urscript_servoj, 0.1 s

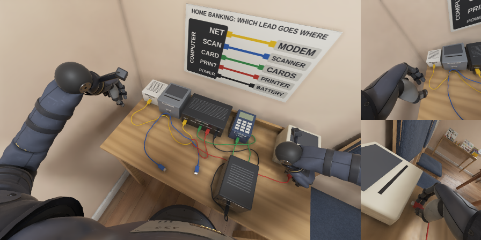R joints 66 62 -111 111 -133 93 -3, 376 -410 40, 15 -6 -99, -34 -94 0, 11, tips 16 34 124, 24 61 125, 7 61 125, -10 43 56, -22 41 51. L joints 21 46 -10 129 -144 97 -130, 483 287 257, 4 -13 -99, -96 -27 0, 20, tips 15 -30 125, 24 -64 125, 6 -64 125, -10 -40 66, -22 -40 59. Torso joints 743. Base. Head 9 54. Camera 122 11 685, 57 9 -81, 15 -99 0
servoj([1.1564, 1.0789, -1.9329, 1.9334, -2.3218, 1.6183, -0.0579]) # right
rq_move(225) # right
set_thumb([0.016, 0.034, 0.124]) # right
set_index([0.024, 0.061, 0.125]) # right
set_middle([0.007, 0.061, 0.125]) # right
set_ring([-0.010, 0.043, 0.056]) # right
set_little([-0.022, 0.041, 0.051]) # right
servoj([0.3617, 0.8047, -0.1824, 2.2521, -2.5077, 1.7016, -2.2610]) # left
rq_move(203) # left
set_thumb([0.015, -0.030, 0.125]) # left
set_index([0.024, -0.064, 0.125]) # left
set_middle([0.006, -0.064, 0.125]) # left
set_ring([-0.010, -0.040, 0.066]) # left
set_little([-0.022, -0.040, 0.059]) # left
set_torso([0.743])
set_base([0.000, 0.000, 0.0000])
set_head([0.1499, 0.9500])

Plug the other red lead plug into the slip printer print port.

servoj([1.1578, 1.0764, -1.9313, 1.9257, -2.3199, 1.6161, -0.0639]) # right
rq_move(255) # right
set_thumb([0.018, 0.059, 0.114]) # right
set_index([0.022, 0.048, 0.120]) # right
set_middle([0.006, 0.049, 0.119]) # right
set_little([-0.022, 0.042, 0.051]) # right
set_ring([-0.010, -0.040, 0.065]) # left
set_base([0.000, 0.000, -0.0001])
set_head([0.1483, 0.9499])
